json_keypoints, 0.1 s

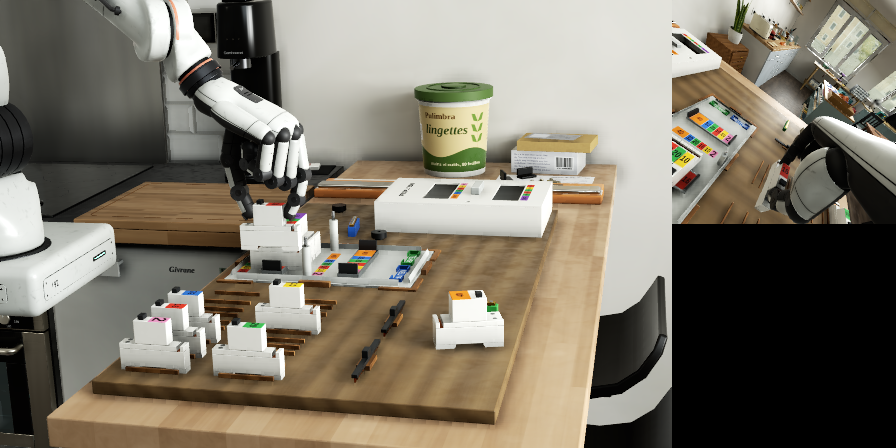R 555 -80 166, 1 0 -100, 100 -2 1, 23, tips 21 36 176, 22 96 178, 9 64 89, -14 60 80, -31 59 73. Base. Camera 1034 -1577 544, -24 94 -25, 97 24 -4
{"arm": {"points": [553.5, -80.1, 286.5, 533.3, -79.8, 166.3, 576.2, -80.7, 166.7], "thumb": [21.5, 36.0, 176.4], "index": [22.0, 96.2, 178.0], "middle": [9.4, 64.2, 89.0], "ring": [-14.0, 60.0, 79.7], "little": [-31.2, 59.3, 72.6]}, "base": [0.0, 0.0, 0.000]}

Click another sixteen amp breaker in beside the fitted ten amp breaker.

{"arm": {"points": [535.3, -20.0, 285.0, 522.0, -18.8, 165.0, 549.7, -19.2, 165.1], "thumb": [23.4, 57.6, 171.3], "index": [24.6, 74.6, 172.4], "middle": [9.5, 64.2, 88.9], "ring": [-14.2, 60.4, 79.4], "little": [-30.2, 59.3, 73.0]}, "base": [-0.1, 0.0, 0.000]}
